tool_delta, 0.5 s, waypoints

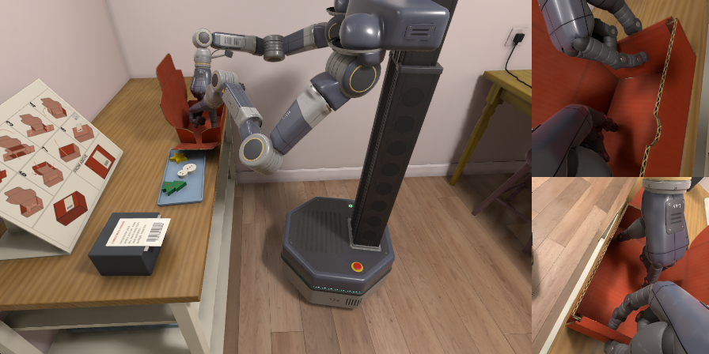R -234 499 1090, 2 97 24, -12 24 -96, 0, tips 19 38 124, 25 61 124, 6 45 63, -10 43 56, -22 42 51. L -236 537 948, -13 98 -12, 75 2 -66, 70, tips 15 12 123, 16 -103 125, 7 -44 74, -10 -40 66, -21 -39 59. Base. Camera 1310, -1 63 78, 100 2 0

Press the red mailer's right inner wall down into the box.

R500499496485500499499t503528487i494477490m500500500r500500500l500500500 L501502511498501500485t505486504i502512503m500500500r500500500l500500499 B500500499
